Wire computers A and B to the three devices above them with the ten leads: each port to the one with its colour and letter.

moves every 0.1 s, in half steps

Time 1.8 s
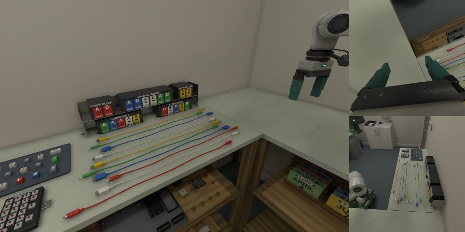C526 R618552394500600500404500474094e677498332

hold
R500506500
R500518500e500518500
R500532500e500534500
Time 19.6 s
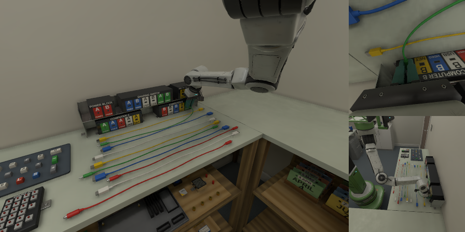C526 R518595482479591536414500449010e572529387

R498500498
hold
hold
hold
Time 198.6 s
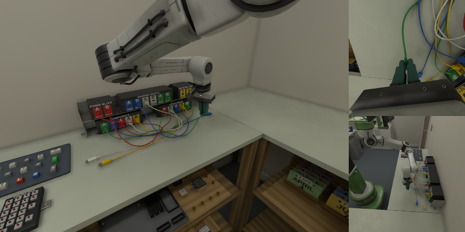C526 R532582427512598517418500558010e459513368

R456474505500462500500
R458476505500462500500
R458478505498462500500e485490484
R459478507498462500500e488488488
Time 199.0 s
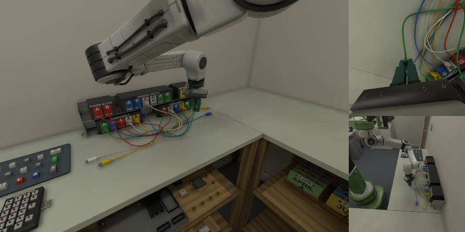C526 R522577428506598520404500529010e455511364

R459478507500462500500e488490486
R457480509500462500500
R454482515500464502500
R449484520500462502500
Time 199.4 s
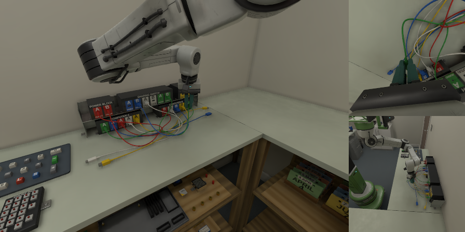C526 R513572431500598520400500502010e453510361

R444486529500462500500
R439488536500462500500
R436490543500462500500
R433492547500462500500e502488512
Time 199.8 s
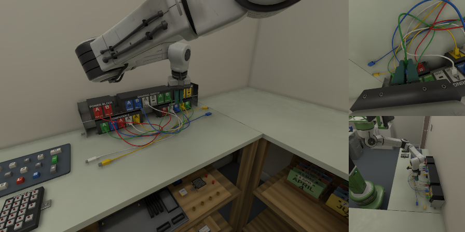C526 R502570437496598520403500477010e453510361

R431494550500462502500e503486518
R433496551500466502500e507490521
R447514547500476500500e511502518
R464528540502488500500
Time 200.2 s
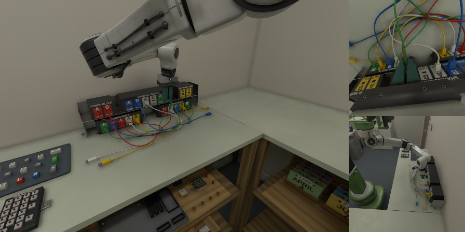C526 R487569448490598517412500453010e454508365

R478528530502496502500
R487516520
R494506511500500500500
hold
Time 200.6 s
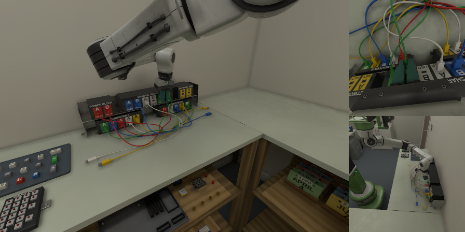C526 R483574453489598518414500449010e456510367

R500498502
hold
hold
hold
R498500502
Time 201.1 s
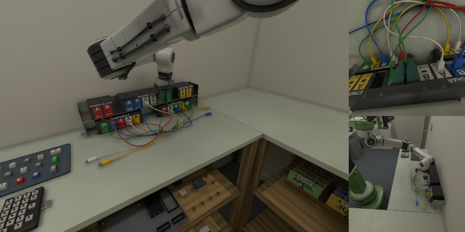C526 R483574454490598518414500449010e457509368

R497500505
R497498507
R497498509
R496498511
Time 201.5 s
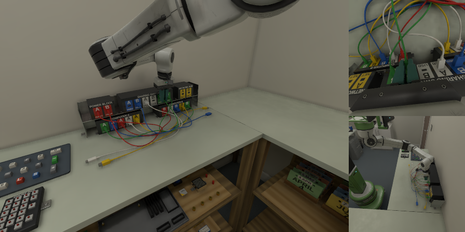C526 R482574455490598518414500450010e457509369

R494498511
R494498511
R494500513
R494500513
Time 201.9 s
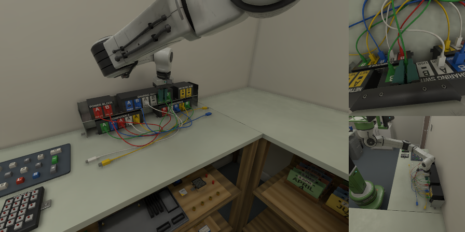C526 R481574457490598517414500449010e458509370

R494500513
R492500515
R491500518
R493500517
